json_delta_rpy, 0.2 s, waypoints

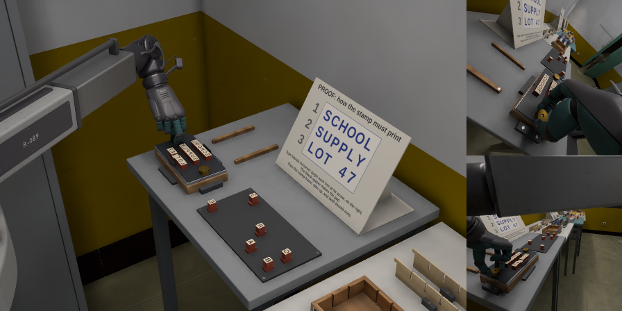R 597 356 55, 1 1 -100, 10 -99 -1, 18, tips 16 31 122, 24 62 122, 7 65 123, -8 29 64, -17 31 56. Base. Camera 175 -1033 963, 32 76 -56, 91 -41 -4

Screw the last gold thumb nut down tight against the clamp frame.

{"arm": {"position": {"x": 0.0, "y": -0.5, "z": -0.3}, "rotation": {"roll": -0.4, "pitch": 0.6, "yaw": -10.7}, "grip": 0.05, "thumb": {"thumb_x": 0.0, "thumb_y": 1.0, "thumb_z": -0.5}, "index": {"index_x": 0.5, "index_y": -0.4, "index_z": 0.1}, "middle": {"middle_x": -0.1, "middle_y": -0.4, "middle_z": -0.5}, "ring": {"ring_x": -0.3, "ring_y": 0.4, "ring_z": -1.4}, "little": {"little_x": 0.6, "little_y": 0.0, "little_z": 0.6}}, "base": {"forward": -0.1, "left": 0.0, "turn_left": 0.0}}
